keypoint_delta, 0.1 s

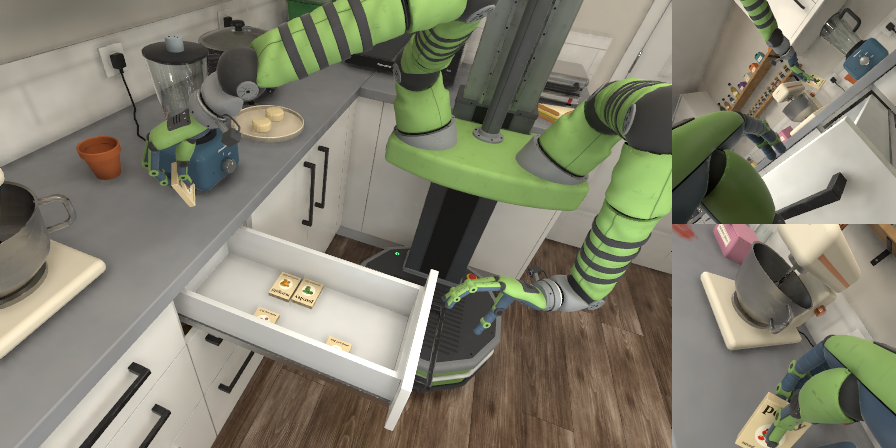R -258 423 589, -15 96 23, -96 -9 -26, 10, tips 15 31 147, 23 56 143, 6 56 143. L 327 637 464, -72 67 -18, 68 74 0, 118, tips 15 28 141, 23 -111 144, 6 -110 144. Camera 747, 5 65 75, 100 -8 0

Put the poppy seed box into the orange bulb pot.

R471483515473497498492494511t501509500i498491496m500495497 L506520496488498524497491503t500500500i500500500m500500500
